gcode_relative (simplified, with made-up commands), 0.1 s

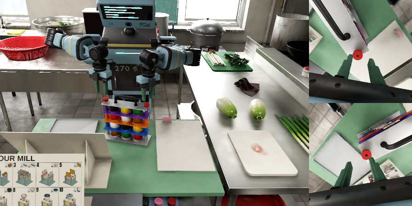R 485 -131 1124, 0 0 -100, 52 86 0, 42. L 543 110 1120, 2 0 -100, -53 85 -1, 38. Base. Camera 1737 84 1733, -88 4 -47, 4 100 3

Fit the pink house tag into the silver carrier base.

T1 G91 G1 X-5.0 Y-20.3 Z-0.8
T2 G91 G1 X-6.7 Y7.4 Z0.0 A-0.1 B-1.5 C6.6 S37.9
